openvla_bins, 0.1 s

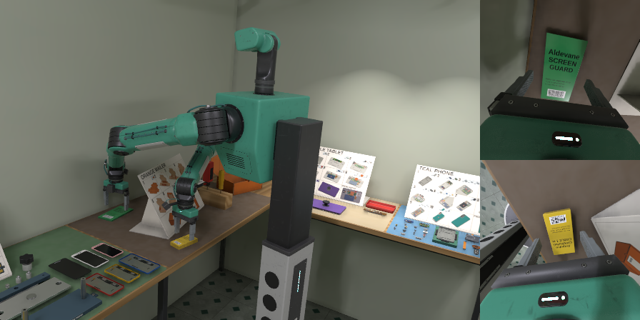R -233 308 1666, -7 96 26, -76 -22 61, 80. L -592 215 1910, -7 96 27, 92 17 -35, 105. Base. Camera 801, 7 -96 -26

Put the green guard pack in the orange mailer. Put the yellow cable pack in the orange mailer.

128 129 128 128 128 128 184 128 129 128 128 128 128 243 128 128 128
